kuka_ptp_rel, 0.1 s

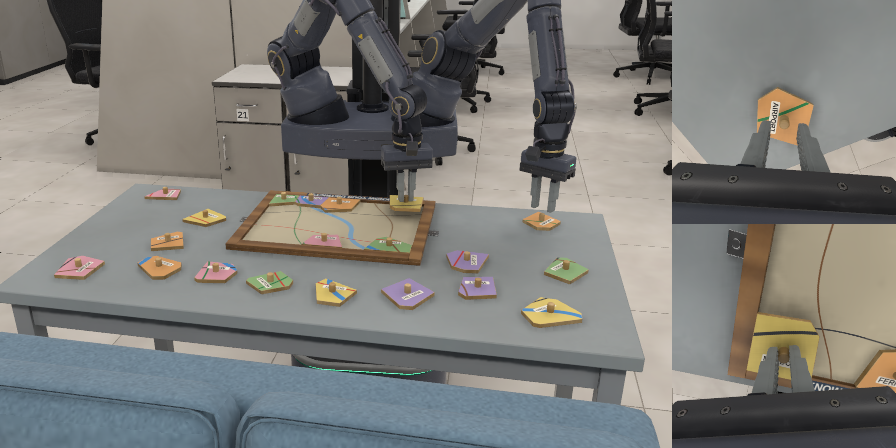R joints -43 64 0 97 -25 35 51, 361 110 829, 0 0 -100, 24 -97 0, 12. L joints 27 36 -9 106 -24 29 -51, 386 420 828, 0 0 -100, -60 -80 0, 29. Torso joints 548. Base. Camera 1919 154 1450, -91 -12 -41, -13 99 -2

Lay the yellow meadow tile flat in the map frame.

R: PTP_REL {A1 -0.07, A2 0.31, A3 -0.14, A4 0.15, A5 -0.07, A6 -0.46, A7 0.15}
R: GRIP(7.9)
L: PTP_REL {A1 0.28, A2 0.53, A3 -0.07, A4 0.00, A5 -0.11, A6 -0.60, A7 -0.06}
